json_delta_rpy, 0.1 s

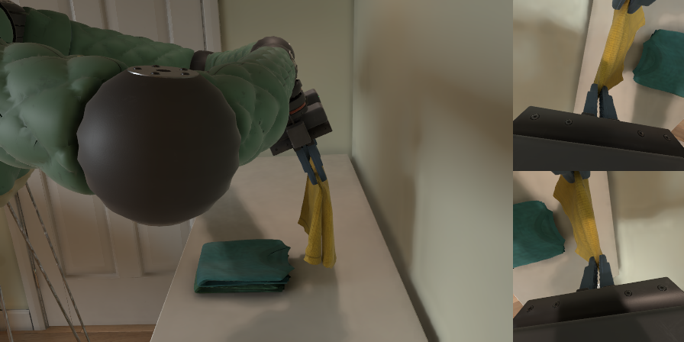R 714 -158 997, 36 -5 -93, 92 -15 36, 6. L 737 -38 998, 35 -6 -93, -92 15 -36, 6. Base. Camera 493 -974 1314, 13 93 -34, 99 -15 -5

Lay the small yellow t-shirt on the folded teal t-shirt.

{"right": {"position": {"x": 0.0, "y": 0.5, "z": -5.5}, "rotation": {"roll": 0.0, "pitch": -0.3, "yaw": 0.1}, "grip": 0.04}, "left": {"position": {"x": 0.1, "y": -0.1, "z": -5.7}, "rotation": {"roll": 0.2, "pitch": -0.5, "yaw": -0.2}, "grip": 0.04}}
